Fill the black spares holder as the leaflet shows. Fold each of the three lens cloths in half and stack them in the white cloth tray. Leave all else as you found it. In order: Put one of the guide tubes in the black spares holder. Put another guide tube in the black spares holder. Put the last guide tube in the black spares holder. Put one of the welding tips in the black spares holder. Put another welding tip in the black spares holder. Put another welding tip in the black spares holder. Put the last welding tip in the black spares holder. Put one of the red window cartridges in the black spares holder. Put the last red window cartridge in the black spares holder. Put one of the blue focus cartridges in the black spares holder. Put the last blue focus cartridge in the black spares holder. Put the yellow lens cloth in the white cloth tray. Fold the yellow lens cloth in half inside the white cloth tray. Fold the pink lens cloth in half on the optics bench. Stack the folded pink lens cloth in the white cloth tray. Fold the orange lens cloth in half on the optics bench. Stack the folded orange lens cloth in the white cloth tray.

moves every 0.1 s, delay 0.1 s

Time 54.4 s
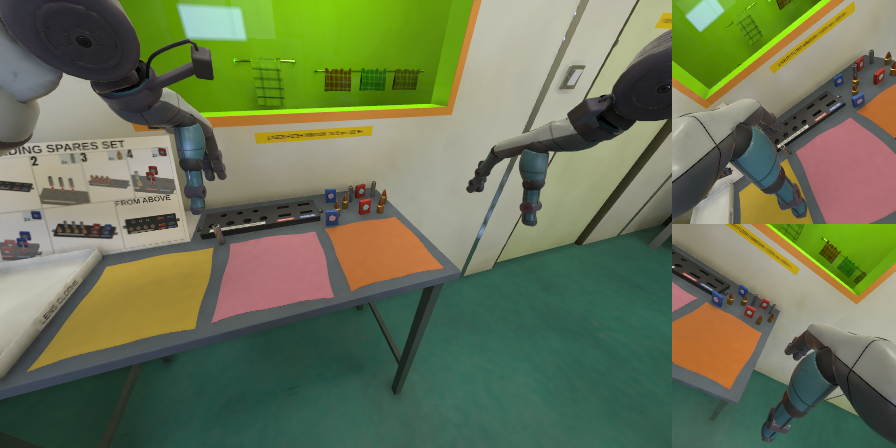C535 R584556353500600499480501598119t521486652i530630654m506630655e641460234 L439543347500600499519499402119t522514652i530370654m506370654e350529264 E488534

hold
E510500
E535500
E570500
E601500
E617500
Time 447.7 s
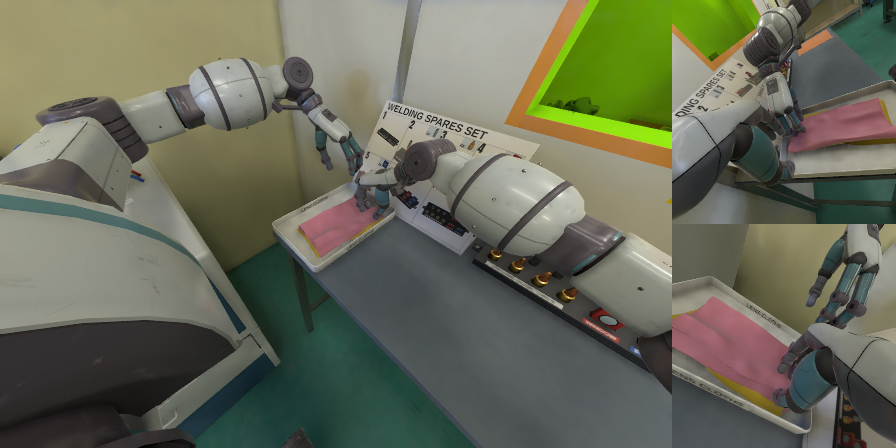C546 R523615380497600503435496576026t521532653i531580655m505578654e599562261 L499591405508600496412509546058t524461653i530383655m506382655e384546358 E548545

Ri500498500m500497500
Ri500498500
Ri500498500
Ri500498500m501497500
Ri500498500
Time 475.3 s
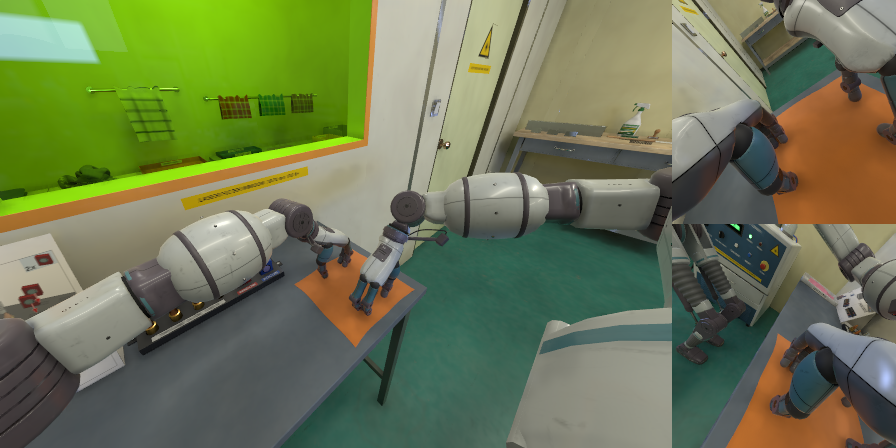C532 R524622348498600498425497434056t521520654i530596654m505596655e640540326 L498620381502600502425503434056t521480653i530404655m506403655e404568276 E458532

hold
R500503500
hold
hold
R500502501t500500499
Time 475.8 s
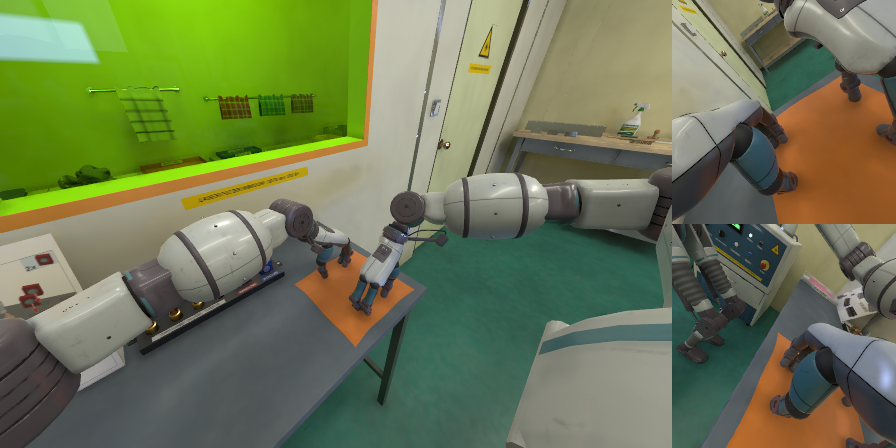C532 R524622349498600499425498434056t521520654i530596654m505596655e640540326 L498620381502600502425502434056t521480653i530404655m506403655e405568276 E458532

hold
hold
R500502500
hold
Rt500500501
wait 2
L500503500500500500500
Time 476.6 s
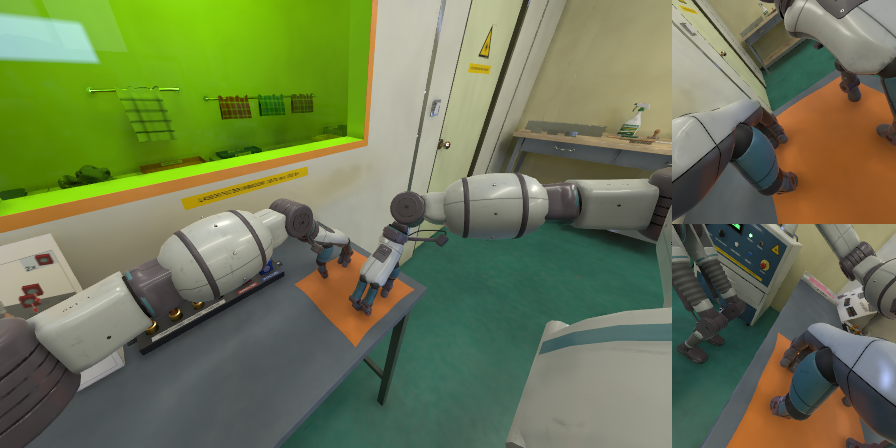C532 R524622348498600499425498434056t521520653i530596654m505596655e640540326 L498620381502600502425502434056t521480653i530404655m506403655e405568276 E458532

R500503501500499500500 L500503501499500500500
R499503500501499499500 L500504501499500501500
R499503500501500499500 L500504501499500501500
hold
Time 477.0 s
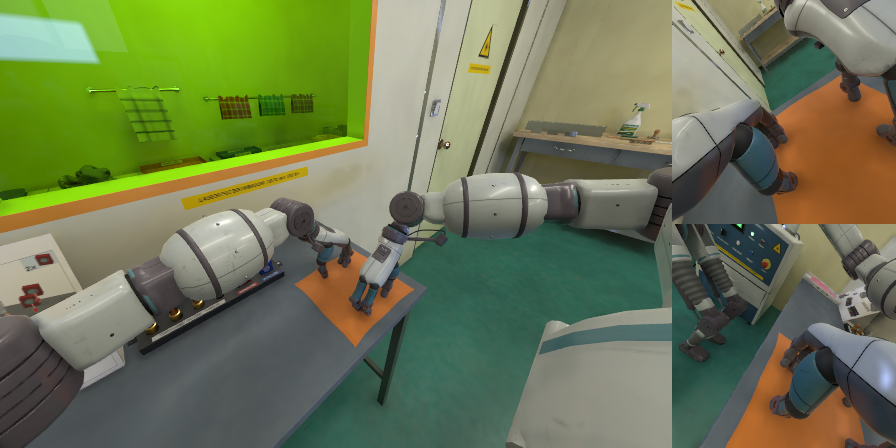C532 R524622348500600500425500434055t522520653i530596654m505596655e640540326 L499621381500600501425501434056t521480653i530404655m506404655e405567277 E458532

L500503501i500499500
R500503501 Lm499500500
Ri500501500m501501500
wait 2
Rm500501500 L499504500
Lt501500500i501498500
Ri500501501
L500504501
hold
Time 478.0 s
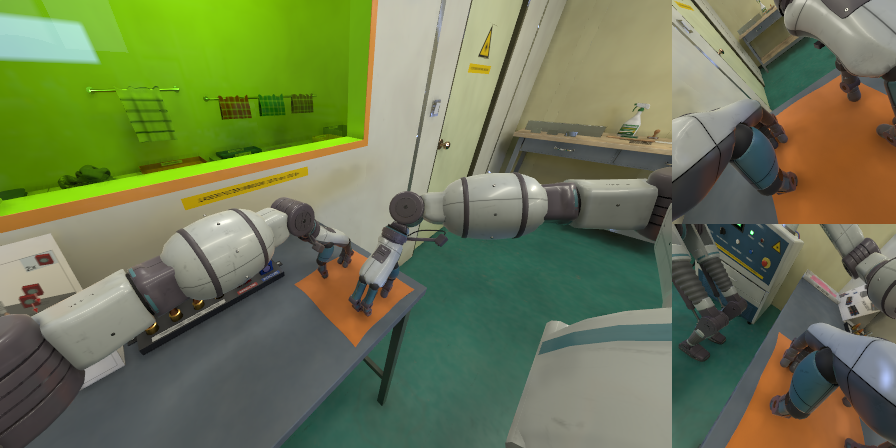C532 R524622349500600500425500434056t521520653i530596655m506596654e640540326 L499621381500600500425500434056t521480653i530403655m505404655e406567277 E458532

hold
Rt500500499i500502500 Lt502500500m501499500
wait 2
R500503500500500500500
Rt500500501
Ri500503500 Li499499500
hold
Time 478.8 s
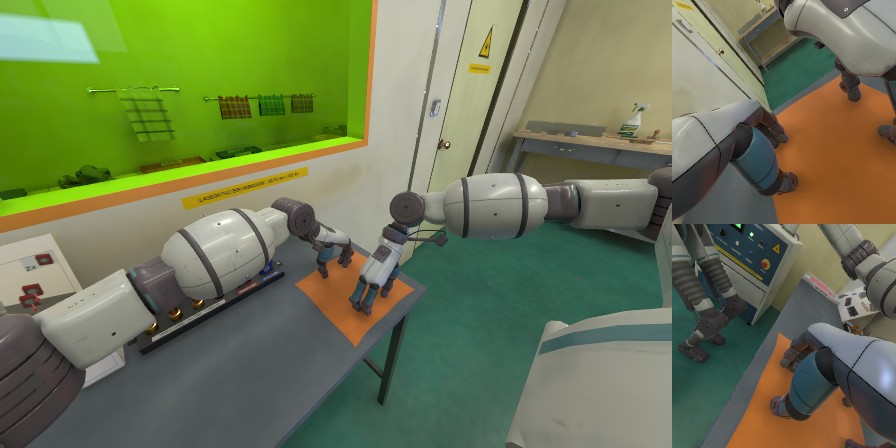C532 R524622348499600499425499434056t521520653i530595655m506597654e640540326 L499621381500600500425500434056t521481653i530404654m506404654e406567277 E458532

hold
Rt500503500i500496500m500497500 Lt501497500i500503500m500503500
Rt500507500i500492500m500493500 L499503501t500493500i500507500m500507500
Rt500510500i500489500m500490500 Lt500490500i500510500m500510500
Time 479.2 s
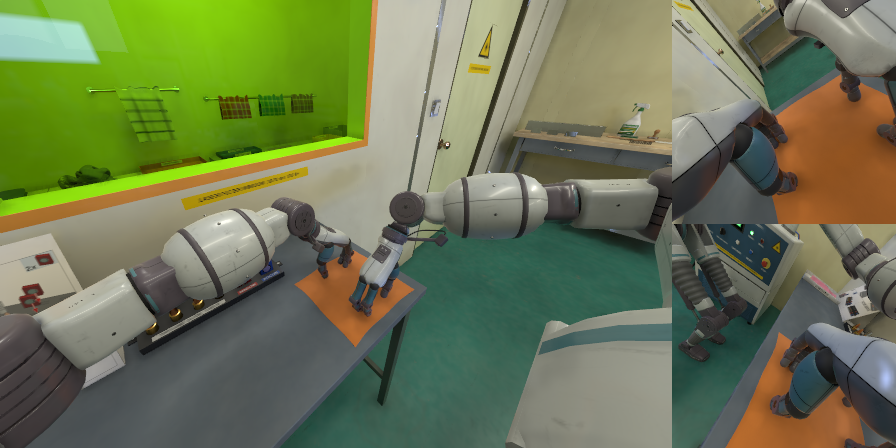C532 R524622349499600500425500434055t521520653i530596655m506595654e640540326 L499621381500600500424500435056t521480653i530404654m506405654e406567277 E458532

R500503501t500512500i500487500m500489500 Lt500488500i500512500m500511500
Rt500513500i500492500m500495500 L499504500t500489500i500511500m500505500
Rt500506499i500494499m500495500 Lt501490500i500506500m500505500
Rt500506499i500498499 Lt501496500i500501499
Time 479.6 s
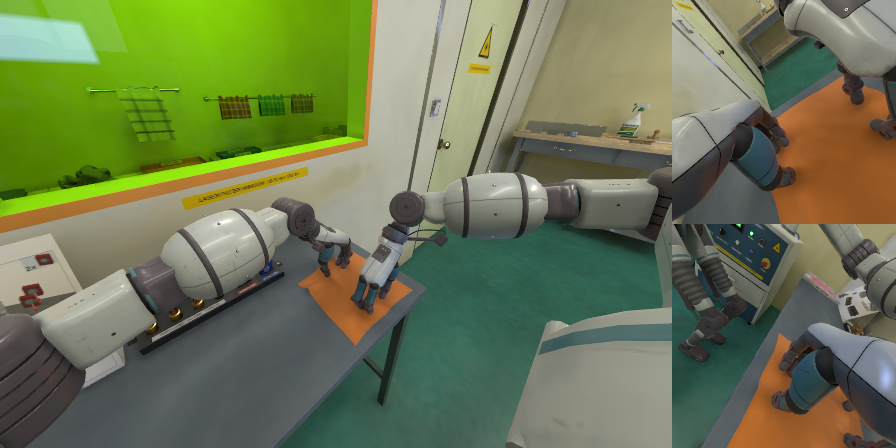C532 R524622349499600500425499434037t521528654i530587655m506585654e640540326 L499621381500600501425501434036t521470653i530412655m506415654e406567277 E458532

R499503500t500504499i500497499m500499500 L499504501t500499500i500504499m499500500
Rt501508498i500495499 Lt501496499i500507499m499500500
Rt501511498i500493499m500499499 Lt501493498i500508499m500501499
L499503501500500500500t501491498i500507499m500503499
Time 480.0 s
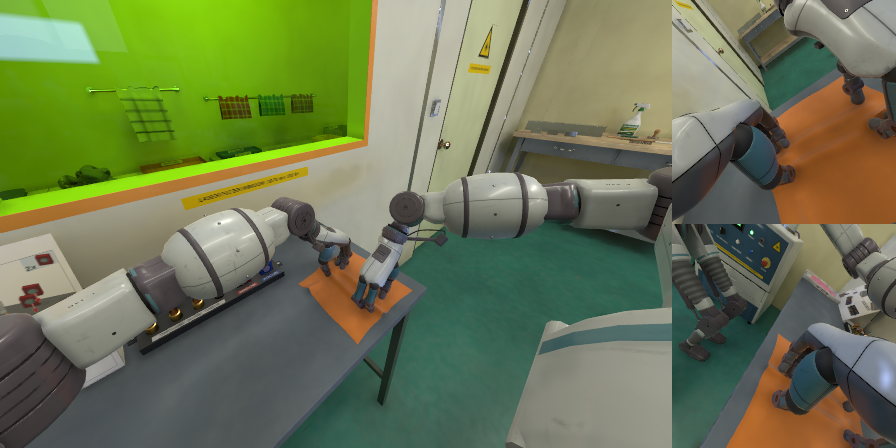C532 R524622349500600500425500434031t521531653i530582654m506583654e640540326 L499621381500600500425500434031t521469653i530417654m505417654e406567277 E458532

hold
R500503500t500505499i500498500m500499500 L500503501
Lt500496499i500503499m500501500
Rm500499500 L499503500t500497500m500501500
